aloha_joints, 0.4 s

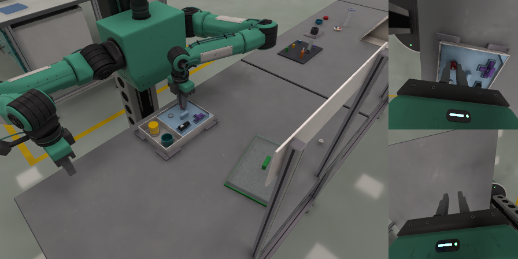R joints 146 84 -123 102 -80 111 -73, 449 -559 184, 0 0 -100, -100 -2 0, 23. L joints 97 9 -88 120 98 -89 22, 352 -62 58, 0 0 -100, 100 1 0, 15. Torso joints 460. Base. Camera 1002 -592 749, -52 47 -71, 69 72 -3
[1.701, 0.154, -1.540, 2.097, 1.702, -1.550, 0.386, 0.13, 2.542, 1.469, -2.150, 1.783, -1.398, 1.930, -1.270, 0.21, 0.460, 0.000, 0.000, 0.000]

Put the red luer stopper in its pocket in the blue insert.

[1.693, 0.154, -1.549, 2.097, 1.692, -1.545, 0.386, 0.21, 2.542, 1.468, -2.150, 1.783, -1.398, 1.930, -1.270, 0.21, 0.460, 0.000, 0.000, 0.000]
